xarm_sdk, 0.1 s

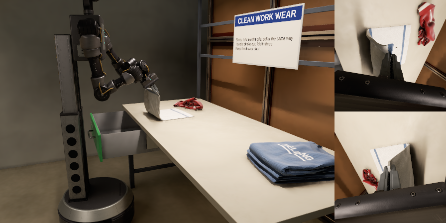R 470 -120 1023, 51 11 -85, -84 -18 -52, 3. L 419 127 1024, 52 1 -85, 85 4 52, 3. Base. Camera 261 -1898 1340, 15 96 -24, 99 -16 -1
right.set_servo_cartesian([469.8, -120.1, 1023.2, -148.6, 0.2, -78.0])
right.set_gripper_position(22)
left.set_servo_cartesian([418.5, 126.6, 1023.5, 148.6, 0.4, 92.2])
left.set_gripper_position(25)
base.move(0.0, 0.0, 0.0)

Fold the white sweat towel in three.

right.set_servo_cartesian([451.0, -126.3, 1003.6, -151.5, 0.1, -78.0])
right.set_gripper_position(0)
left.set_servo_cartesian([399.8, 121.5, 1002.9, 151.8, 0.2, 92.3])
left.set_gripper_position(0)
